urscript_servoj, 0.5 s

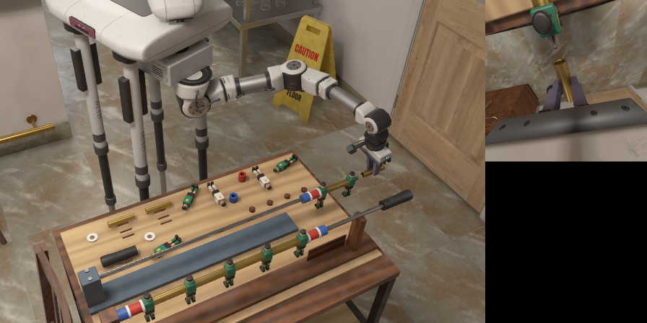R joints -58 100 91 72 90 91 97, 827 270 132, 6 16 -98, -94 34 0, 20. Torso joints 586. Base. Camera 1338 -1047 1371, -47 57 -68, 75 66 4
servoj([-1.0185, 1.7504, 1.5832, 1.2482, 1.5688, 1.5955, 1.6877])
rq_move(208)
set_torso([0.586])
set_base([0.000, 0.000, 0.0000])

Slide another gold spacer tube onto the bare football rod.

servoj([-1.0240, 1.7485, 1.5839, 1.2934, 1.5687, 1.5935, 1.6479])
rq_move(255)
set_base([0.000, 0.000, 0.0001])
